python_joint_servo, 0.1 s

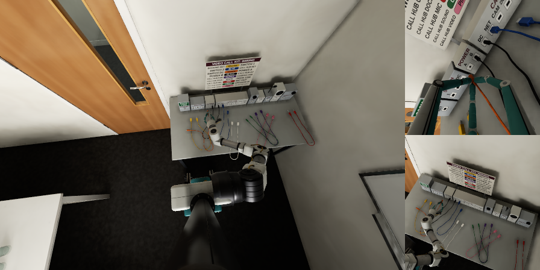R joints 30 37 -77 86 -36 -47 -77, 673 -145 64, 90 3 -44, -44 -1 -90, 7, tips 0 -9 200, 10 6 200, -8 5 200. Torso joints 484. Base. Camera 31 -15 1203, 36 -4 -93, -13 -99 0
arm.servo_j([0.520, 0.642, -1.339, 1.502, -0.621, -0.827, -1.352])
arm.gripper.move(0.007)
arm.move_thumb(0.000, -0.009, 0.200)
arm.move_index(0.010, 0.006, 0.200)
arm.move_middle(-0.008, 0.005, 0.200)
torso.move(0.484)
base.move(0.000, 0.000, 0.000)

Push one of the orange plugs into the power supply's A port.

arm.servo_j([0.546, 0.593, -1.327, 1.376, -0.626, -0.777, -1.322])
arm.gripper.move(0.004)
arm.move_thumb(0.000, -0.009, 0.199)
arm.move_index(0.007, 0.005, 0.199)
arm.move_middle(-0.006, 0.004, 0.199)
